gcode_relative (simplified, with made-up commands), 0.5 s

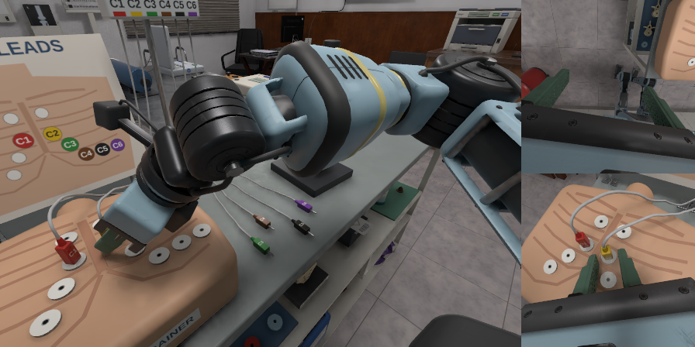R 513 -8 104, 45 55 -71, 78 -63 0, 30. L 410 336 287, 0 0 -100, 0 -100 0, 110. Base. Head -32 33. Camera 230 -48 337, 70 -45 -55, -54 -84 0

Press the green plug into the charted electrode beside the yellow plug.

T1 G91 G1 X-23.0 Y-43.0 Z28.5 A-4.8 B8.5 C-4.7 S29.8
